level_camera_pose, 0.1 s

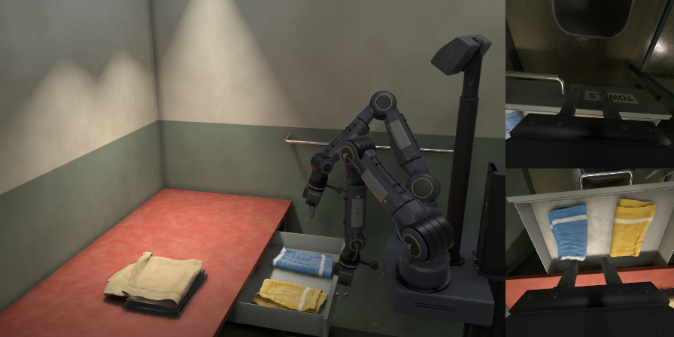R 211 790 1763, -17 98 5, -28 0 -96, 44. L 298 984 1521, -15 99 4, -28 -1 -96, 41. Base. Camera 1768, -1 32 95, 100 2 0
R553697691483598505472500404044 L574746630485599504472499404041 B500500500

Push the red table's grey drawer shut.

R558697692483598505472500404044 L574751631484599505472500404041
